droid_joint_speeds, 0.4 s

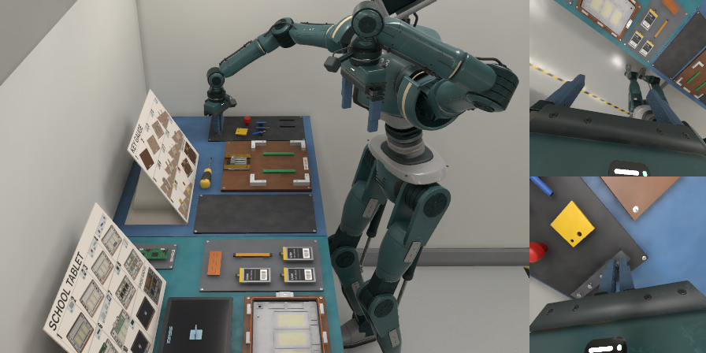R joints 71 69 -107 61 102 -58 -140, 416 -579 29, -1 0 -100, 77 64 -1, 7. L joints 160 61 -126 93 -58 115 -151, 359 379 521, 0 0 -100, 0 -100 0, 110. Torso joints 472. Base. Camera 960 1428 1109, -29 -80 -53, -94 34 0

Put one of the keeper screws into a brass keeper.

[0.21, 0.17, 0.06, 0.30, -0.19, -0.21, 0.14, 1.00, 0.00, 0.00, 0.00, 0.00, 0.00, 0.00, 0.00, 0.00, 0.000, 0.000, 0.000, 0.000]
